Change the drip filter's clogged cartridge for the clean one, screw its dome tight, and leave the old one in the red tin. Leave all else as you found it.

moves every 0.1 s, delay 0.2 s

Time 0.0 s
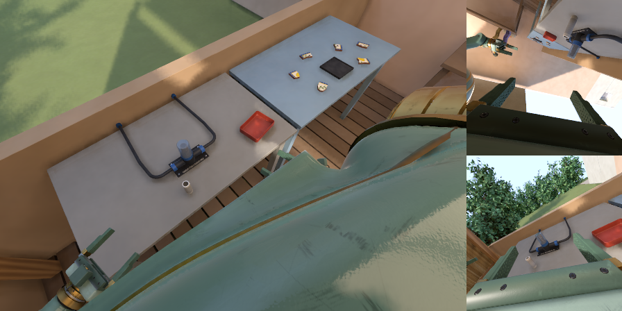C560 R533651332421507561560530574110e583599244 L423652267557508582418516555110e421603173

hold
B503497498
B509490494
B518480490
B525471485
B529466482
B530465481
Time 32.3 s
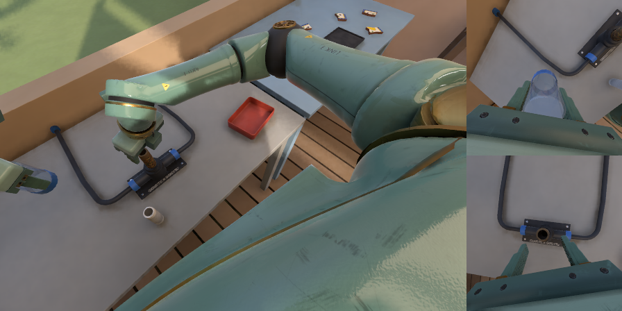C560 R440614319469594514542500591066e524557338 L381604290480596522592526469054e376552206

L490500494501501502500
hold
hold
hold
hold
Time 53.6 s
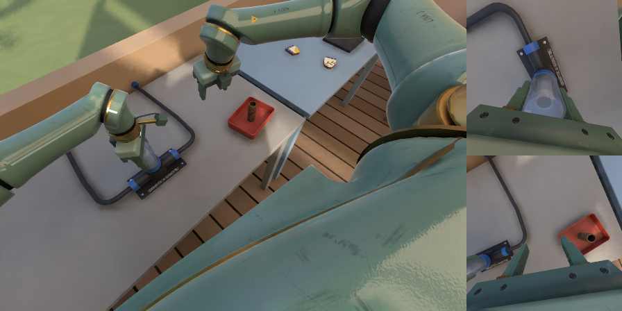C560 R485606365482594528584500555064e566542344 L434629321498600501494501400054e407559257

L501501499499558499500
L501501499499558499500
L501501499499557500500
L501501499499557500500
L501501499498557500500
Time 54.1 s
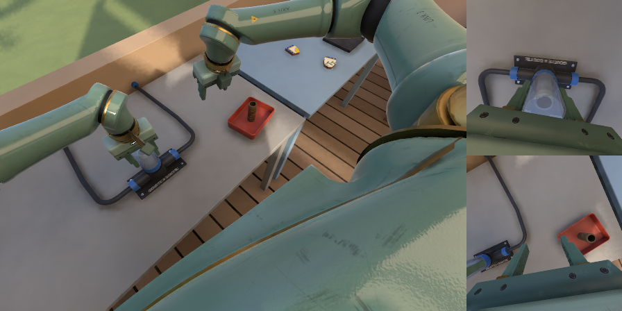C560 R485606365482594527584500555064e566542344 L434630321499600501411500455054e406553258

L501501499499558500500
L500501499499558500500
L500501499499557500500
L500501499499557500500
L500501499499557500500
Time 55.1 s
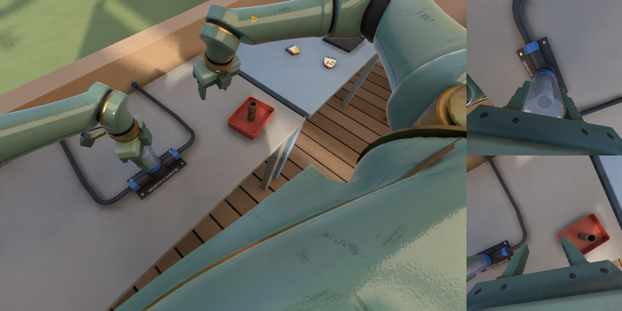C560 R485606365482594527584500555064e566542344 L435630321500600500505500600054e408546261

L500501500500557500500
L500501500501556500500
L500501500501546500500
L500501500501533500500
L500501500501518500500
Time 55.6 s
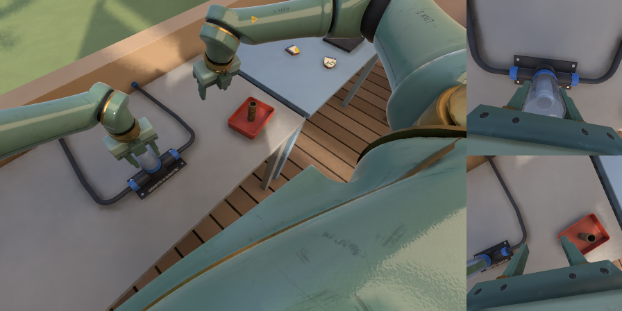C560 R485606365482594527584500555064e566542344 L434630321499600499586501551054e409543262

hold
hold
L500501500500477500518
L500501500500454500500e497508497
L500500500500443500500
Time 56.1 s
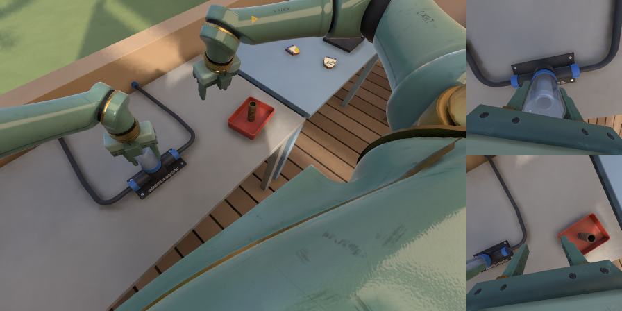C560 R485606365482594527584500555064e566542344 L434630321499600499588501548066e409543262

L500500499500443500500
L501499500500443500500
L501499500500443500500
L500500500500443501500
L500500500500443501500
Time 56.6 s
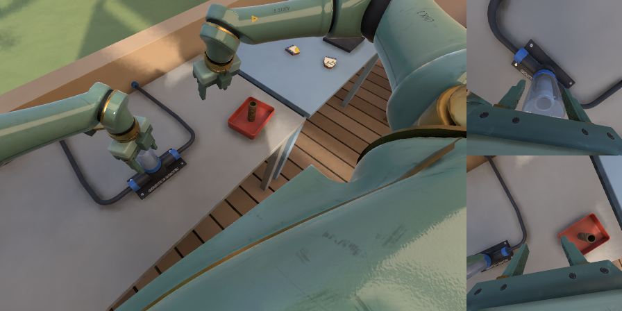C560 R485606365482594527584500555064e566542344 L435630321501600499503501600072e408546261

L500499499500443500500
L500499499500443500500
L500500500500443500500
L501500500499443500500
L501499500499443500500
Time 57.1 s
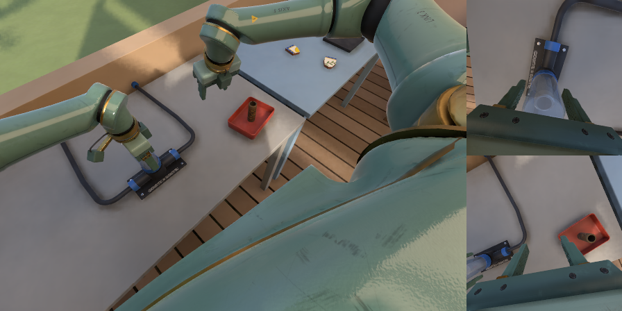C560 R485606365482594527584500555064e566542344 L435630321501600500415501553072e407549259

L500499499500443501500
L500500499500443501500e499512496
L500500500500443500500
L500500500500443500500
L500499500499443500500
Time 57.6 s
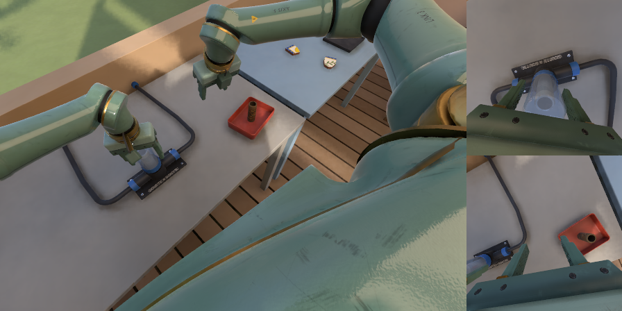C560 R485606365482594527584500555064e566542344 L435630321501600500412501453072e407554258

L500499499499443500500
L500500499499443501500
L500500500500444501500
L501500500500446500500
L500499499500455500500
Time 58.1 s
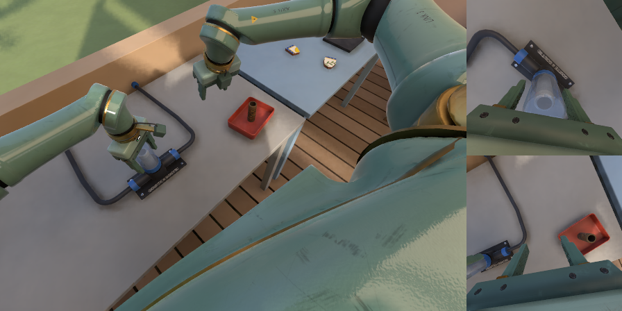C560 R485606365482594527584500555064e566542344 L435630321500600500496500400072e407559256

L500500499500468500460
L500500499500493500460
L501500500500518500460
L501500500500539500490
L501500500500551500490
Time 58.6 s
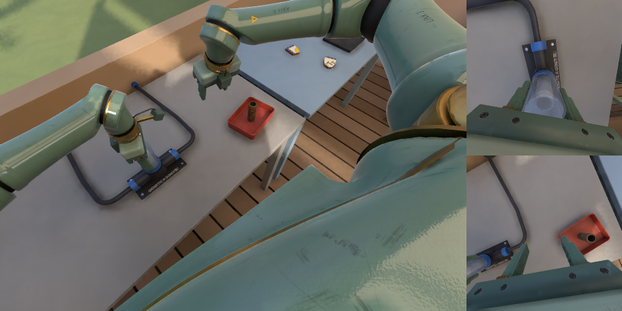C560 R485606365482594527584500555064e566542344 L435630321500600500530501405054e407561256

L501500500500557500490
L501500500501558500500
L501500500501557500500
L501500500501556500500
L501500500501557499500
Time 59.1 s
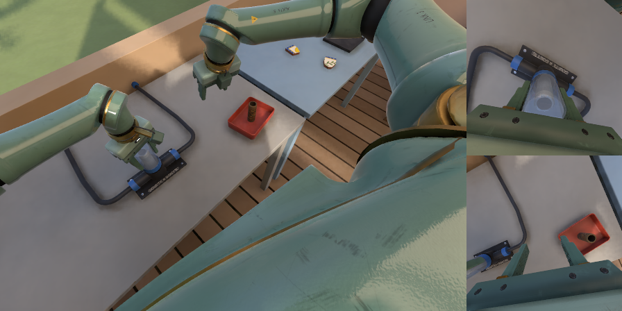C560 R485606365482594527584500555064e566542344 L435630321500600500436500423054e407555257

L501500500501557499500
L501500500501557499500
L501500500501557499500
L501500500501557499500
L501500500501557498500
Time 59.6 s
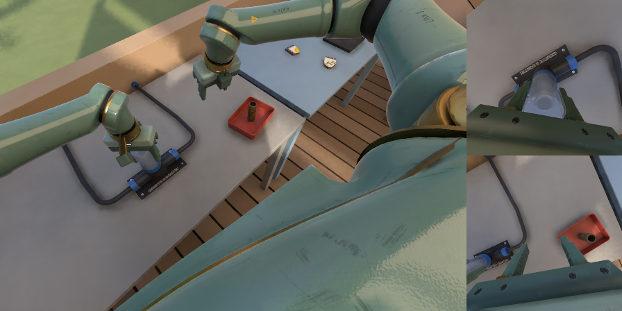C560 R485606365482594527584500555064e566542344 L435630321499600500401499517054e408550259

L501500500500557498500
L501500500500557498500
L501500500500557498500
L501500500500557498500
L501500500500557498500
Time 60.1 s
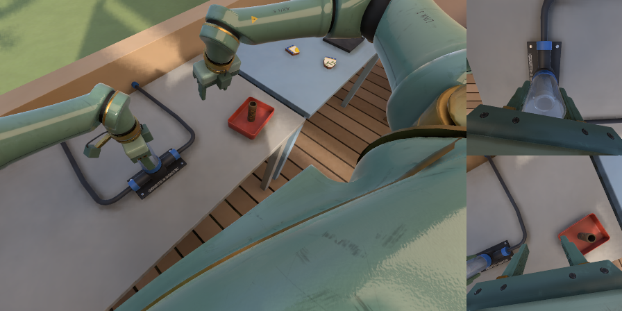C560 R485606365482594527584500555064e566542344 L434630321499600500465500594054e408547261

L501500500499557498500
L501500500499557498500
L501500500499557498500
L500500500499557499500
L500500500499553499500
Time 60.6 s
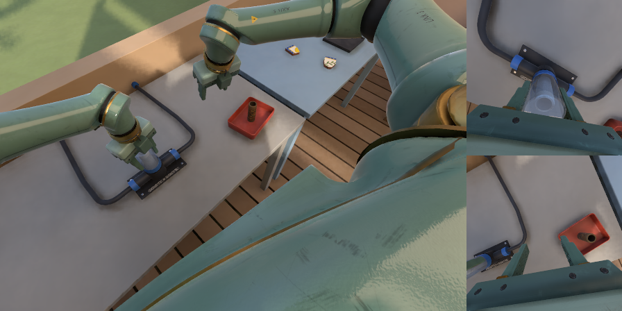C560 R485606365482594527584500555064e566542344 L434630321499600501563500577054e409544262

L500500500499533499500
L500499500499512499500
L500499500499502499500
hold
L500499500499496499517
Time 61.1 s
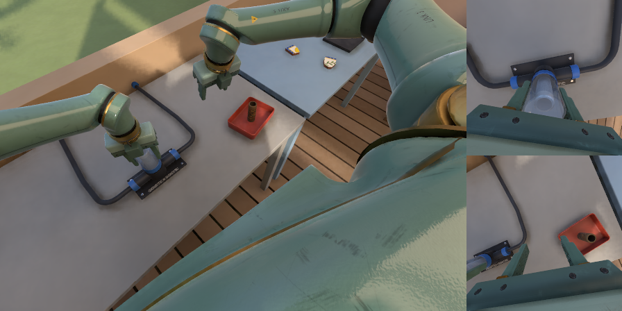C560 R485606365482594527584500555064e566542344 L434630321499600501593501536054e409543262

L500499500499476499500e499506499
L500500499499455499500
L500500498499445500500
L501499499499443500500
L501499500499443500500
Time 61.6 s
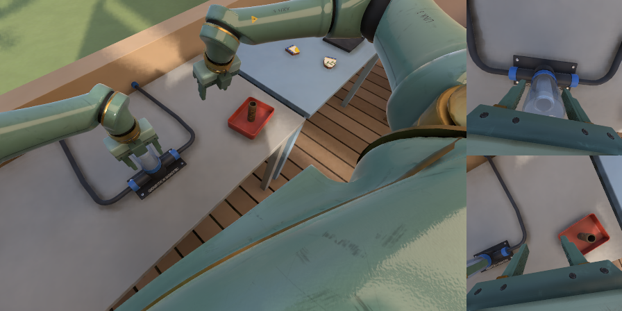C560 R485606365482594527584500555064e566542344 L434630321500600500561500579071e409545261

L500500500500443500500
L500500499500443500500
L500500499500443500500
L500500500500443500500
L500500500500443501500
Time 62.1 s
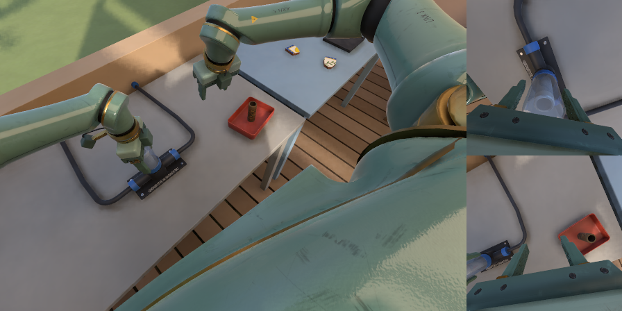C560 R485606365482594527584500555064e566542344 L435630321501600500462501593071e408547260

L501499499499443500500
L501499499500443500500
L500500500500443500500e498510496
L500500500500443500500
L500500500499443500500
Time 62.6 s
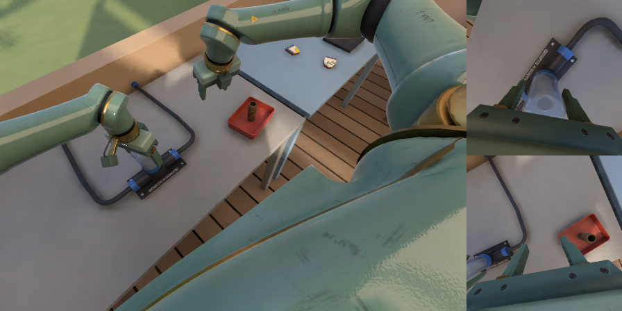C560 R485606365482594527584500555064e566542344 L435631321501600500401501514071e407551259

L500500499499443500500
L500499499499443501500
L500500499499443501500
L501500500500444500500
L500500500500443500500
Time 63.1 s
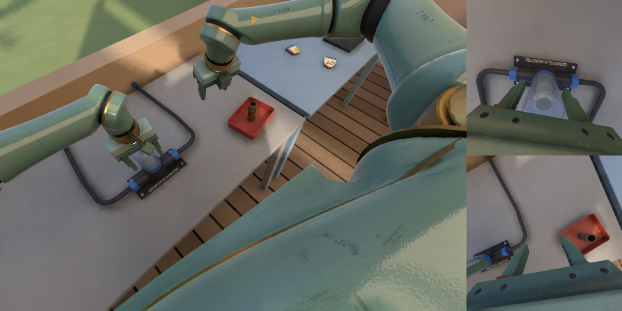C560 R485606365482594527584500555064e566542344 L435631321500600500438500421071e407555257

L500499500500443500500
L500499500499445501500
L500500499499455500500
L500500500500469500460
L500500499500494500460
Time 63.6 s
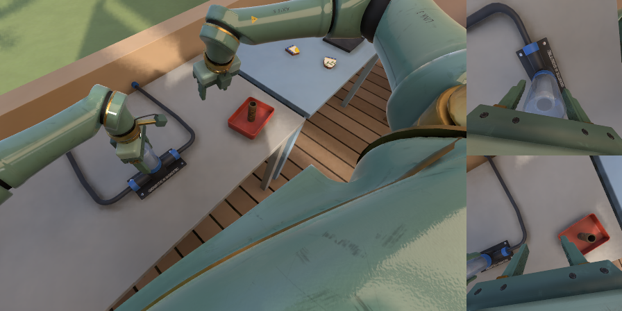C560 R485606365482594527584500555064e566542344 L435631321500600500531500405071e407560256

L501499499500518500460
L501499500500539500490
L501499500501551500490e499494502
L501499500501556500490
L501499500501557500500
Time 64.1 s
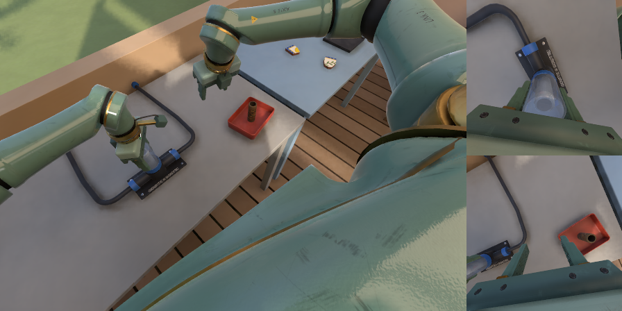C560 R485606365482594527584500555064e566542344 L435631321500600500494500400054e407559256

L501499500501557500500
L501499500501557499500
L501499500501557499500
L501499500501557499500
L501499500501557499500
